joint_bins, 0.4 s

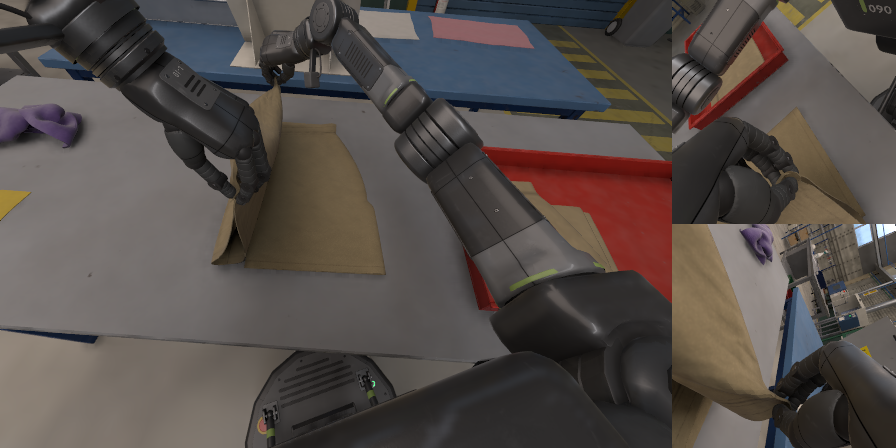R joints 91 10 -51 35 80 -52 -63, 793 -83 136, 51 2 -86, 35 91 23, 0, tips 15 47 121, 22 60 126, 4 58 125, -13 53 122, -27 54 109. L joints 120 33 -85 106 129 -76 -35, 371 36 223, 4 12 -99, 34 93 13, 0, tips 19 -49 120, 23 -61 126, 4 -60 125, -12 -55 122, -28 -56 109. Torso joints 190. Base. Head -17 49. Camera 143 -22 459, 51 -20 -84, -29 -96 5

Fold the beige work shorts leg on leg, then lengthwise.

115 149 134 156 133 125 128 0 128 128 128 128 128 128 128 128 128 128 128 128 128 128 128 133 101 120 127 120 144 147 0 128 128 128 128 128 128 128 128 128 128 128 128 128 128 128 128 128 128 128 128 128
